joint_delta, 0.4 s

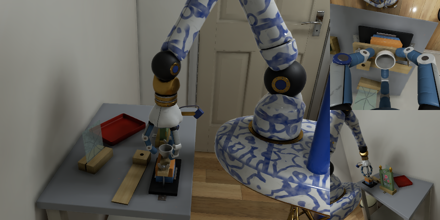R joints 5 23 49 129 -29 38 -22, 334 210 99, 0 1 -100, 7 100 1, 48, tips 0 -32 146, 28 16 146, -28 16 146. Torso joints 525. Base. Camera 29 888 608, 37 -81 -46, -91 -41 0

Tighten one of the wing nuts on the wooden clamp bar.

R523480523494528521473495t500504500i497498500m504498500 B500500500
